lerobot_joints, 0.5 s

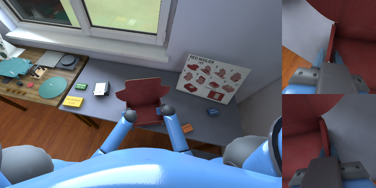R joints -9 -12 103 -2 -66 5, 446 -165 25, 42 3 -91, 8 -100 1, 13. L joints -34 -9 100 -22 -77 40, 423 85 31, 42 16 -89, 10 -99 -13, 34. Torso joints 717. Base. Head -2 59. Camera 94 -2 867, 51 -2 -86, -4 -100 0
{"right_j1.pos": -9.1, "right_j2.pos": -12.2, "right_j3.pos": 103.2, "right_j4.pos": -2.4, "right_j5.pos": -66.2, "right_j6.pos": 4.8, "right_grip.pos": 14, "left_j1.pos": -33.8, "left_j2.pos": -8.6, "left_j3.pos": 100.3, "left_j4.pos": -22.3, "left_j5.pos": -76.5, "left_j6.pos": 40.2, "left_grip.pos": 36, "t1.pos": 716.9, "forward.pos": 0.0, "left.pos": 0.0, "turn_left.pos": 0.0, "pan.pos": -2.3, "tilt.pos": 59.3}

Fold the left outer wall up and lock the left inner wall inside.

{"right_j1.pos": -9.0, "right_j2.pos": -12.1, "right_j3.pos": 101.0, "right_j4.pos": -2.4, "right_j5.pos": -64.2, "right_j6.pos": 5.0, "right_grip.pos": 8, "left_j1.pos": -37.0, "left_j2.pos": -7.5, "left_j3.pos": 98.1, "left_j4.pos": -28.8, "left_j5.pos": -79.0, "left_j6.pos": 41.7, "left_grip.pos": 0, "t1.pos": 716.0, "forward.pos": 0.0, "left.pos": 0.2, "turn_left.pos": 0.0, "pan.pos": -2.3, "tilt.pos": 59.3}
